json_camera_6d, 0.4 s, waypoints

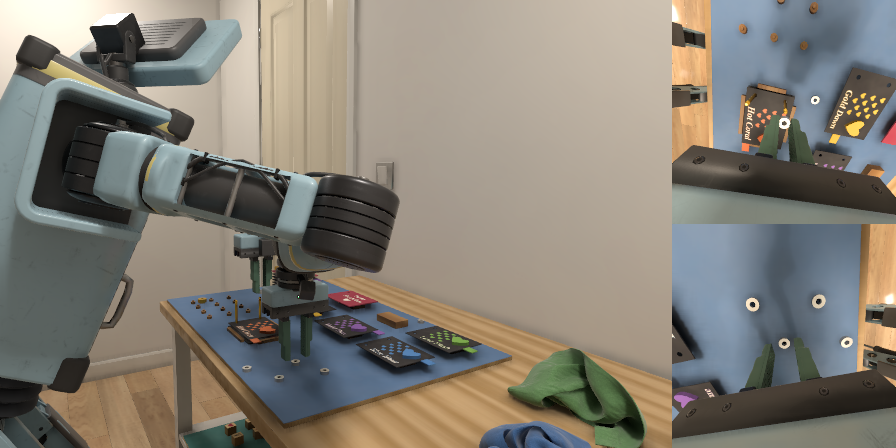R -73 229 860, -1 99 11, -85 5 -52, 28. L -168 141 1071, -1 99 11, 85 -5 52, 14. Base. Camera 358, 1 -99 -11
{"right": {"position": [-0.073, 0.229, 0.860], "rotation": [0.520, 0.099, -0.848, -0.854, 0.052, -0.518], "gripper": 0.028}, "left": {"position": [-0.168, 0.141, 1.071], "rotation": [-0.524, -0.099, 0.846, 0.851, -0.052, 0.522], "gripper": 0.014}, "base": [0.000, 0.000, 0.000]}

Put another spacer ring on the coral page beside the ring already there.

{"right": {"position": [-0.073, 0.241, 0.861], "rotation": [0.514, 0.107, -0.851, -0.858, 0.050, -0.512], "gripper": 0.000}, "left": {"position": [-0.172, 0.153, 1.078], "rotation": [-0.521, -0.101, 0.847, 0.853, -0.053, 0.518], "gripper": 0.000}, "base": [0.000, 0.000, 0.001]}
